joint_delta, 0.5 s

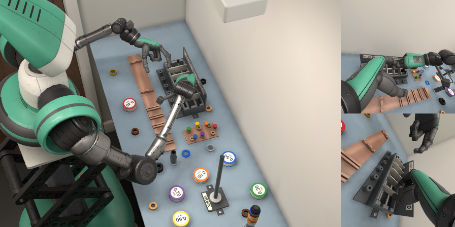R joints 40 23 -37 94 52 -62 -48, 564 -34 81, 37 1 -93, 22 97 10, 9, tips 15 31 124, 15 66 126, 7 44 68, -10 41 61, -22 40 55. L joints 18 30 -11 118 65 -65 42, 478 67 181, -14 -81 -57, -99 12 8, 73, tips 15 -3 125, 23 -91 126, 6 -91 125, -10 -41 66, -21 -39 59. Torso joints 243. Base. Camera -47 -1054 1540, 27 53 -80, 89 -46 0

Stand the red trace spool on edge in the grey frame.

R418628577670563461525496t499501500i500496499m500499505r500500505l500500503 L497518364628199395658501t500501499i500501500m500501500r500500500l500500501 B500500500
